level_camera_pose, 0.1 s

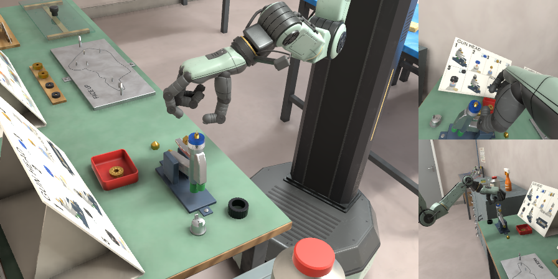R -9 554 808, -24 93 -27, -95 -29 -14, 24, tips 23 26 129, 22 86 130, 8 53 89, -13 48 79. Base. Camera 747, 3 60 80, 100 -5 0
R498639452476593473405471486024t500500500i500500500m500500500r500500500 B500500500

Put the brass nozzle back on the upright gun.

R494639458465586464410458487024m500500499r500501499
